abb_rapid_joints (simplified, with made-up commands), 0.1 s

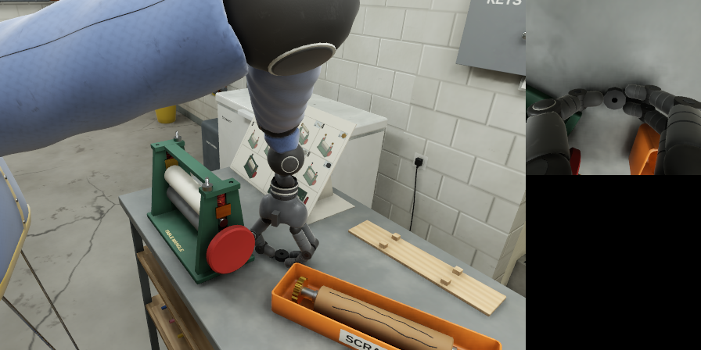R joints 114 23 -127 109 -58 12 -144, 718 -92 2, 0 0 -100, 73 -69 0, 31, tips 0 -27 159, 15 27 160, -15 26 160. Torso joints 641. Camera 447 -744 581, 29 84 -45, 95 -31 2
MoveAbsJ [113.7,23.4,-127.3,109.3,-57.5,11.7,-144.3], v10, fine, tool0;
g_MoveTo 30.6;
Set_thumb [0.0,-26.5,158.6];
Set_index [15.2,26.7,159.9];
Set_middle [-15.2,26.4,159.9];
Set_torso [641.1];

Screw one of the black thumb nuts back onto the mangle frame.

MoveAbsJ [113.6,23.4,-127.3,109.3,-57.4,11.8,-144.4], v10, fine, tool0;
g_MoveTo 15.6;
Set_thumb [0.0,-18.5,158.6];
Set_index [15.2,16.7,159.9];
Set_middle [-15.2,20.4,159.9];
